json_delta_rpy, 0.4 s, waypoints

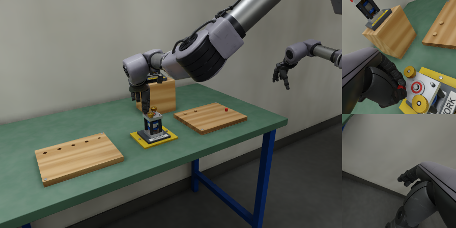R 612 -203 945, 4 -22 -97, 99 -12 7, 96, tips 15 -12 123, 26 105 124, 5 106 125, -16 106 122, -40 102 103. L 446 554 967, 0 0 -100, -97 26 0, 5, tips 14 -37 124, 21 -56 125, 5 -57 124, -12 -43 56, -28 -40 51. Base. Camera -517 721 1365, 88 -25 -40, -28 -96 -3

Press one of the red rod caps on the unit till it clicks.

{"right": {"position": {"x": 0.1, "y": -0.1, "z": 0.1}, "thumb": {"thumb_x": 0.0, "thumb_y": 0.1, "thumb_z": 0.0}, "index": {"index_x": 0.0, "index_y": -0.1, "index_z": 0.0}, "ring": {"ring_x": 0.0, "ring_y": -0.1, "ring_z": 0.0}}, "left": {"position": {"x": 0.3, "y": 0.0, "z": -0.1}, "grip": 0.06, "thumb": {"thumb_x": -0.2, "thumb_y": 1.2, "thumb_z": 0.0}, "index": {"index_x": 0.0, "index_y": -1.0, "index_z": 0.0}, "middle": {"middle_x": 0.0, "middle_y": -1.1, "middle_z": 0.0}, "ring": {"ring_x": 0.2, "ring_y": -0.1, "ring_z": 0.0}, "little": {"little_x": 0.2, "little_y": -0.2, "little_z": 0.0}}}
